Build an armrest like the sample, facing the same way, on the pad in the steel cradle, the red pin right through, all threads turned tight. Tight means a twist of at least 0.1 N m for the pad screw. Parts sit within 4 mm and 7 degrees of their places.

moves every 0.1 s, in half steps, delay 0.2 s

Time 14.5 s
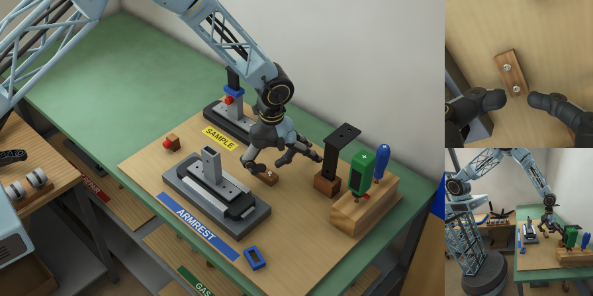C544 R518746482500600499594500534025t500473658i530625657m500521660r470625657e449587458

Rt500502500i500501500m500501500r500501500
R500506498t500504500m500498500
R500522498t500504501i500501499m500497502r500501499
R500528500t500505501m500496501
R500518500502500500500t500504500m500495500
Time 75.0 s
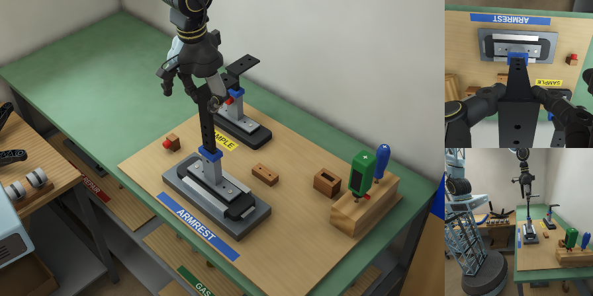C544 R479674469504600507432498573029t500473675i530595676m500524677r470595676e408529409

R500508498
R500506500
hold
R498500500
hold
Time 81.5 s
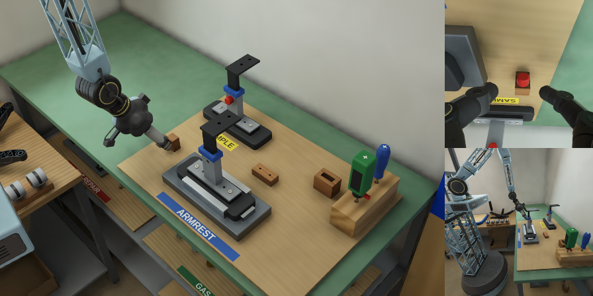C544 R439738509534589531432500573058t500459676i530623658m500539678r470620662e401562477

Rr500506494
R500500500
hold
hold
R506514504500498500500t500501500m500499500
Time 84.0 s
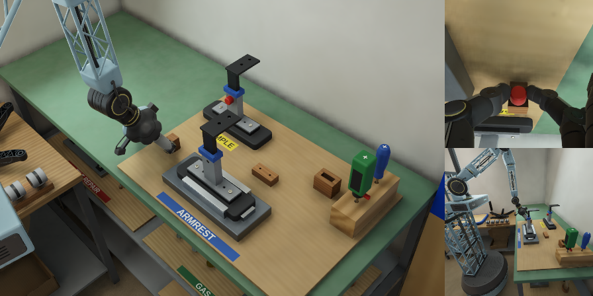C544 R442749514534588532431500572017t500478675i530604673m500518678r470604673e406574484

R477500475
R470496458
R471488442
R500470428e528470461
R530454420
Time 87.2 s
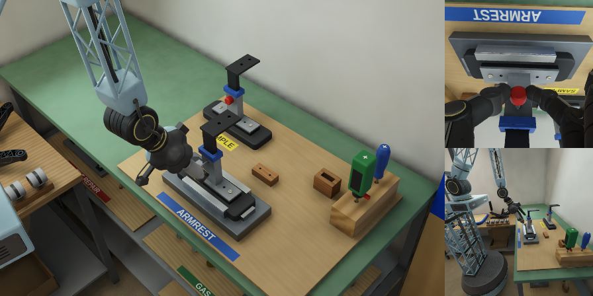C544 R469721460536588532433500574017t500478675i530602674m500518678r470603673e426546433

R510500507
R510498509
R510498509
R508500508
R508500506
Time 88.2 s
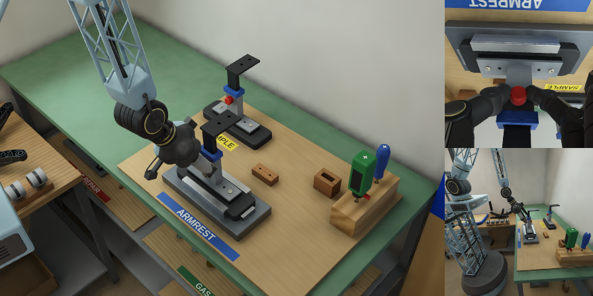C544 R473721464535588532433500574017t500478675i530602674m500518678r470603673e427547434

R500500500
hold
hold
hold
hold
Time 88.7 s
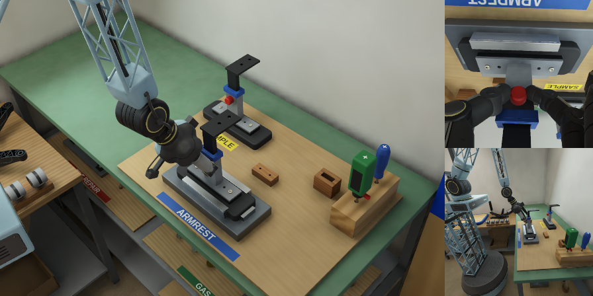C544 R474721464535588532433500574017t500478675i530602674m500518678r470603673e427547434

hold
Rt500518493i500506497m500472488r500505497
R502500502t500507497i500502499m500489496r500502499
Rt500499500i500499500m500499500r500501500
R500500500i500497502m500501500
Rt500499500r500499501
Ri500497502r500498501
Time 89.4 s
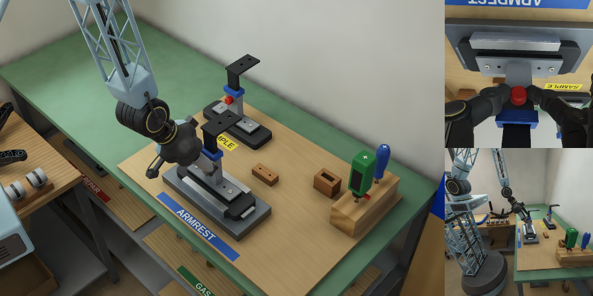C544 R474721464535588532433500574019t500477675i530604673m500519678r470605672e427547434

Rt500497500i500504498m500503500r500503498
Rt500493500i500510494m500509500r500508494
Rt500487500i500513491m500514499r500513492
Ri500516488m500517500r500518487
Rt500494500i500513490m500512500r500514490
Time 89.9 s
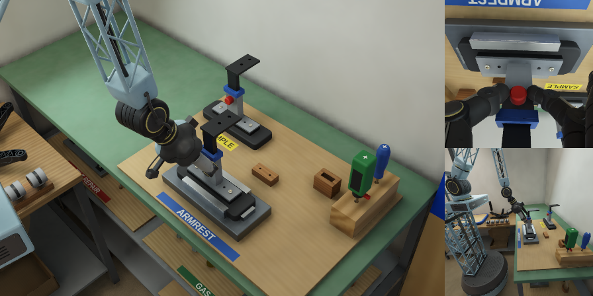C544 R474721464536588532433500574025t500474675i530604673m500522678r470602674e427547434

R498500498i500511491m500503500r500509493
R490494491t500497500m500501500r500505496
R481486481t500494500m500503500r500506495
R471472472498500502500t500493500i500502498m500504500r500507494
R466462466496500506500
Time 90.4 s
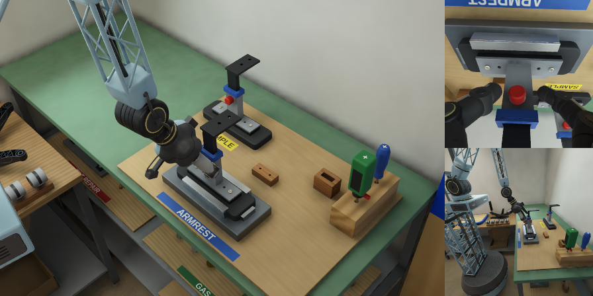C544 R473720464535588532433500574049t500464675i530623659m500536678r470618663e426546434

R471456472494500508500
R477456479489500511500
R481454485489500513500
R485456485489500511500
R489462485489500511500
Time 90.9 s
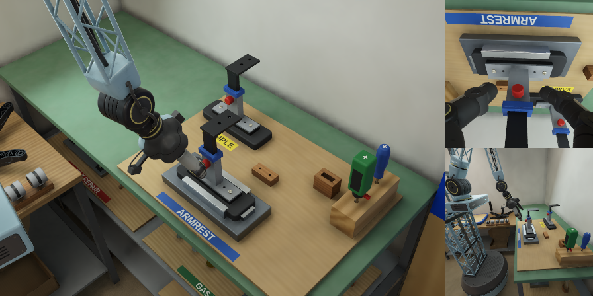C544 R465710456531591528433500574059t500457675i530625657m500540678r470624657e416536423

R490468491491500512500
R492468492491500510500
R492468492491500510500
R490466493491500510500
R490468491491500510500
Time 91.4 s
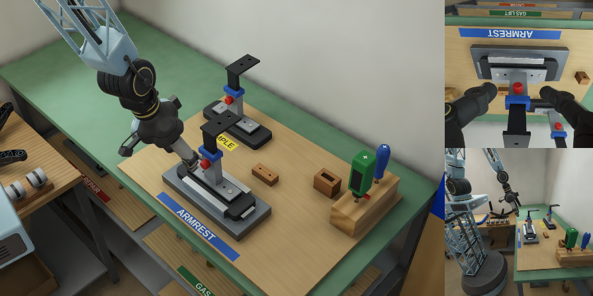C544 R462700453522596519433501574060t500457675i530625657m500540678r470624657e409530407

R494478494496500508500
R496488498498500506500
hold
R500500500
hold
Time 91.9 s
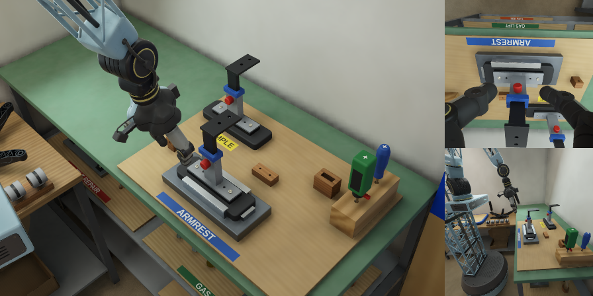C544 R460693451515598513433500574060t500457675i530625657m500540678r470624657e406527399

hold
hold
hold
hold
hold
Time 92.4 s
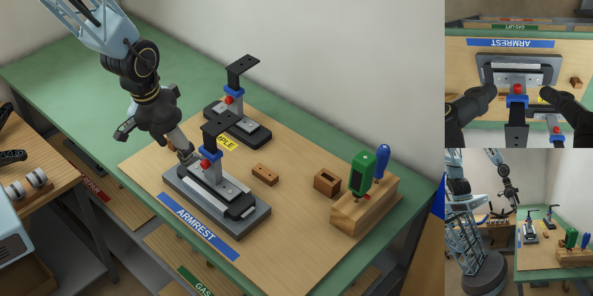C544 R460693451515598513433500574060t500457675i530625657m500540678r470624657e406527398

hold
hold
hold
hold
hold
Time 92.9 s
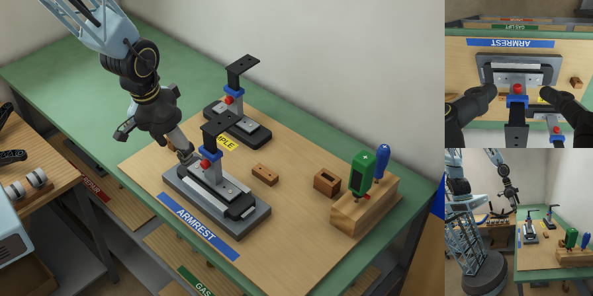C544 R460693451515598513433500574060t500457675i530625657m500540678r470624657e406527398

done
